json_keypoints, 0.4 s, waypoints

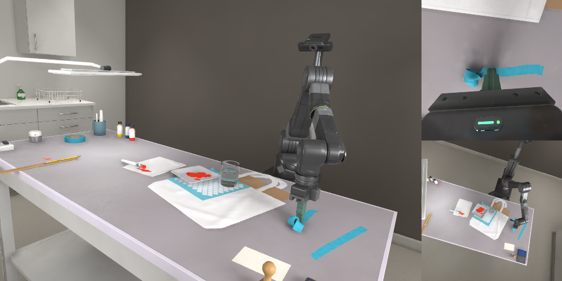R 594 249 13, 0 0 -100, -100 5 0, 0. Camera 1458 490 450, -79 -57 -23, -59 80 7
{"arm": {"points": [594.0, 248.7, 133.0, 603.8, 248.1, 12.9, 583.8, 249.2, 13.0]}}

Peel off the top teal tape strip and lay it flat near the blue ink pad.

{"arm": {"points": [604.3, 249.5, 132.0, 614.1, 248.3, 12.0, 594.1, 249.4, 12.0]}}
